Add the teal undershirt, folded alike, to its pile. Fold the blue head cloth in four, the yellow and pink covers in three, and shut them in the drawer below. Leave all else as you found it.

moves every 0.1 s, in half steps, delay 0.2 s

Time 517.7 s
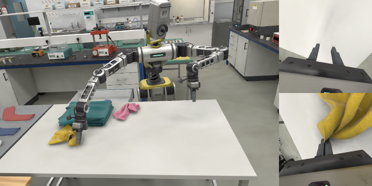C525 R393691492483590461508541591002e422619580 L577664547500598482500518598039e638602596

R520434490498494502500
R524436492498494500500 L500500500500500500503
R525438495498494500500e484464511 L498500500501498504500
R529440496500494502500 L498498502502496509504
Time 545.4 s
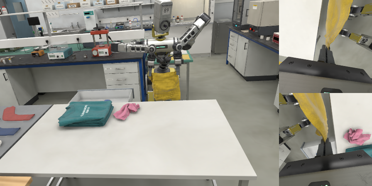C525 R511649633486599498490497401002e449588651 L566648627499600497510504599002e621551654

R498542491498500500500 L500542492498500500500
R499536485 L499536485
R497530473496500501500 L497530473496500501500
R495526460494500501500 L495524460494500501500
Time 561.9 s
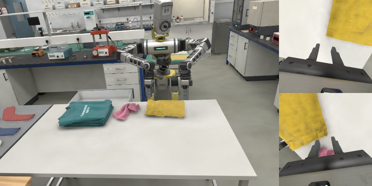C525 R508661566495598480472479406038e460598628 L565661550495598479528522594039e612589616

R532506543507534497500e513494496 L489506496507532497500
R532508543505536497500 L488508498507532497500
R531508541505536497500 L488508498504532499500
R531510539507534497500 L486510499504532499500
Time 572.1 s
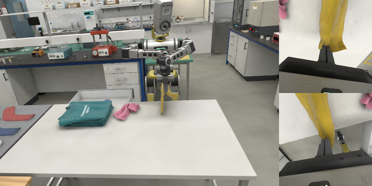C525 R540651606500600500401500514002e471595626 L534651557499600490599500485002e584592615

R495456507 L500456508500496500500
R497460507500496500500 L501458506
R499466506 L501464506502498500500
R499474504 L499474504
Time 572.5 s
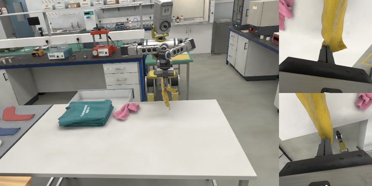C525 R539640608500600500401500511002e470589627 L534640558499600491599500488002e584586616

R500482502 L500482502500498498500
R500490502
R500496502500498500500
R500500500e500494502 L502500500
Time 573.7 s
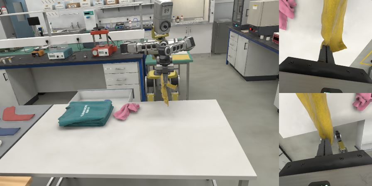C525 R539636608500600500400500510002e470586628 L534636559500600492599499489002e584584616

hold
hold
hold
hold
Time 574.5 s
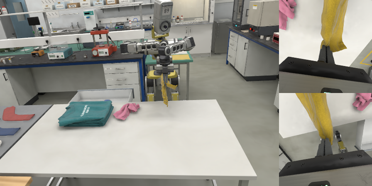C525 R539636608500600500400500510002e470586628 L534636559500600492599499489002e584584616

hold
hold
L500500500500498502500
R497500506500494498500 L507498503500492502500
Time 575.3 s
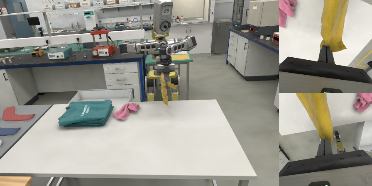C525 R538636610501600500400501502002e468587628 L537636560500600492600500498002e587584616

R481494515500464500500 L541492522502462500500
R482494511500464500500 L542494526504464501500
R482494511500464500500 L541494528504464501500
R482494509500464500500 L541494530504464501500
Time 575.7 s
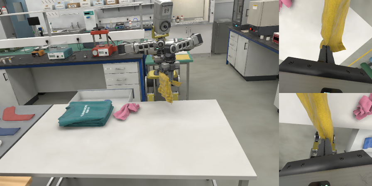C525 R534634613500600500403501476002e464587629 L545634565501600493597501524002e597580616

R482494507500464500500 L539494532502464500500
R485494505502464500500 L538494534502464500500
R485494503502464502500e489496506 L538494534504464503500e546480517
R486494499500464500500 L536494535504464503500
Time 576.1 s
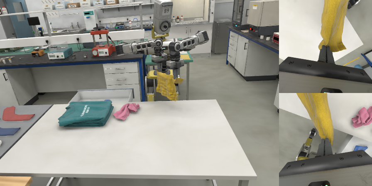C525 R530633615500600501415501448002e460589630 L555633572502600495586501552002e611576619

R486494499500466500500 L535494539502464500500
R488494498500464500500 L533494541502464500500
R492494498500464500500 L531492541502462502500
R493494497500464500500 L530494543504462503500
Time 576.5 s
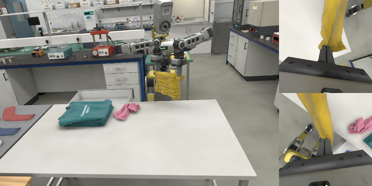C525 R527632615500600501429501430002e458588631 L562632580502600497571501570002e618573623

R493494495500464500500 L528494544504464501500
R495494493500468500500 L525494539502468500500
R497496493500472500500 L520494534502472502500
R499496494500480502500 L515496527502480502500
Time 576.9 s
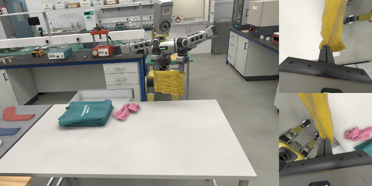C525 R526630614500600501450501413002e457589631 L568630589501600499550501587002e627571628

R499498496500486502500 L510498520502486500500
R498498498500492500500 L504500509500492500500
L502500502
R500500500
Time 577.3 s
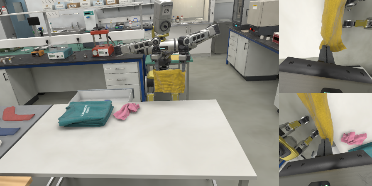C525 R525630613499600501462500407002e457590631 L571630594500600500537500593002e633570631

hold
hold
hold
hold
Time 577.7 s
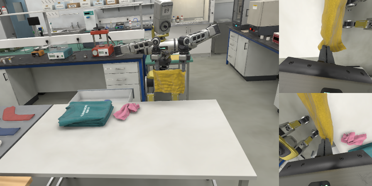C525 R525630613500600501463501407002e457590631 L571630594499600499537501593002e633570632

hold
hold
hold
B500500498
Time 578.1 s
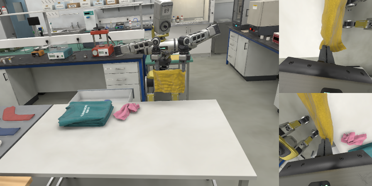C525 R525630613500600501463501407002e457590631 L571630594499600499537501593002e633570632

B500500493
B500500487
B500500481
B500500475
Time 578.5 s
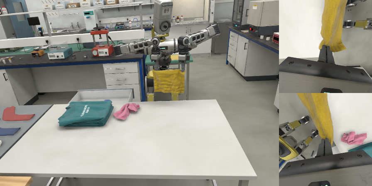C525 R523630613500600501461501408002e456590632 L569630594499600499539501592002e632570630

L498500500 B500500469
R498500500 B500500463
B500500458
B500500453
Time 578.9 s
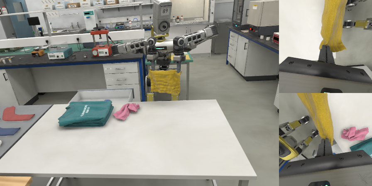C525 R517630615500600501454501411002e452590638 L560630592499600499546501589002e627570625

B500500448
B500500443
L498500500 B500500438
B500500434
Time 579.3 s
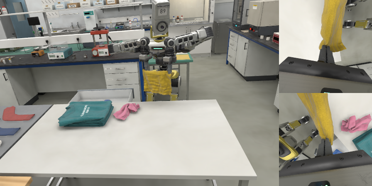C525 R502630620500600501440501420002e441590655 L541630590499600499560501580002e610570611

B500500431
R500500502 B500500428
B500500424
B500500421
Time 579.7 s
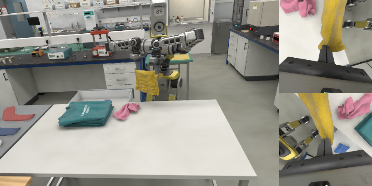C525 R487630629500600501427501432002e434590671 L520630592499600500573501568002e595569601

L500500502500502500500 B500500419
B500500417
B500500416
B500500415
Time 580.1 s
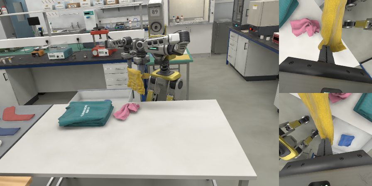C525 R469630647500600501411501454002e429590705 L491630603499600500589501546002e562570590

R500500500500502500500 B500500414
B500500413
B500500413
B500500414
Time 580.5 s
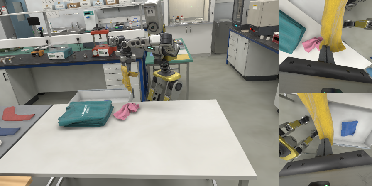C525 R457630665501600501403501476002e431590727 L469630617499600500597501524002e540570589

B500500416
B500500417
B500500419
B500500421
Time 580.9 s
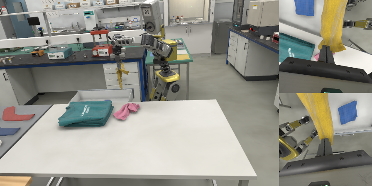C525 R450630688501600500400501502002e440590754 L449630638499600500600501499002e510570593

B500500423
B500500426
B500500430
B500500434
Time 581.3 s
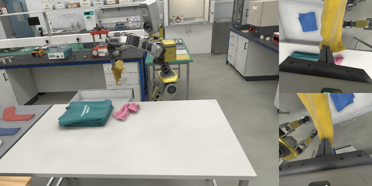C525 R448630710501600500403501525002e455590777 L436630662499600500597501475002e484570604

B500500438
B500500442
L500500498 B500500447
B500500452
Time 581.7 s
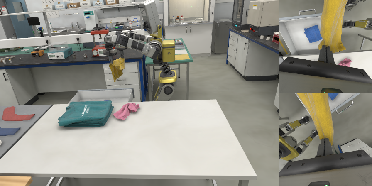C525 R451630728501600500410501543002e471590793 L430630684499600500590501457002e465569618

B500500457
B500500462
B500500468
B500500474
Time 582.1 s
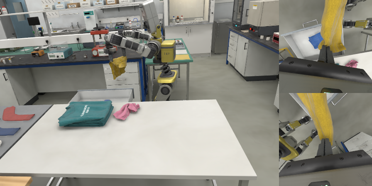C525 R455630741501600500417501556002e485590803 L428630700500600501583501445002e453570630

R498500498 B500500479
B500500485
R500500500500498500500 L498500498 B500500492
R500500500 B500500499
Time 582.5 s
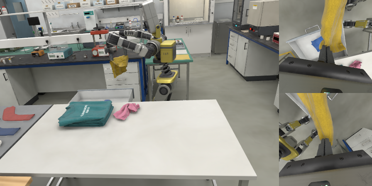C525 R458630747501600500421501562002e493590807 L428630708500600501579501439002e447570638

L500500498500498500500 B502500509
B504500523
R498500498 B506500537
L498500498 B508500550
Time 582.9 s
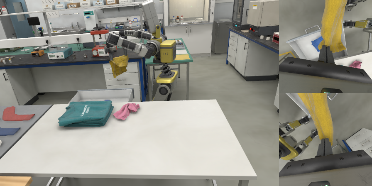C525 R456630745501600500419501559002e491590807 L427630706499600500581501441002e448570636

B511500560
L498500498 B512501568
B513501573
R500500498 L500500498 B513501575
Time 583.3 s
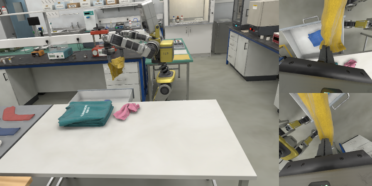C525 R448630733501600500412501547002e476590801 L425630690499600501589501454002e454570626

B512501573
B511501569
B511501562
B509500553
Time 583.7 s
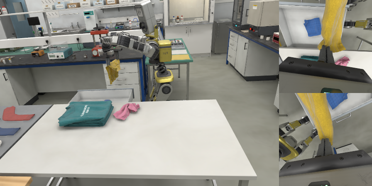C525 R439630713501600500404501526002e452590785 L426630666499600500597501474002e468570610

B507500542
B505500528
B502500514
R499500504 L499500504
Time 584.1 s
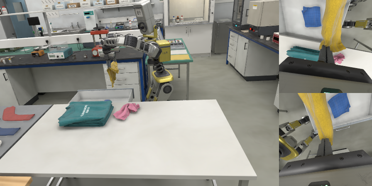C525 R435630699501600500401501512002e436590770 L429630650499600500599501489002e481570601

hold
hold
hold
hold
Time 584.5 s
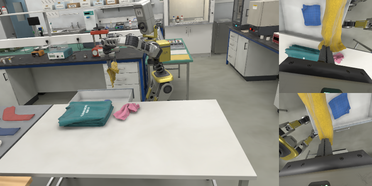C525 R435630698501600500401501511002e434590768 L430630649499600500599501490002e483570600

R500500500
hold
hold
hold
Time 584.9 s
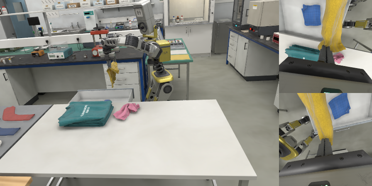C525 R435630698501600500401501511002e434590768 L430630649499600500599501490002e483570600

hold
hold
R492514500 L492514500
R484530501 L484530501
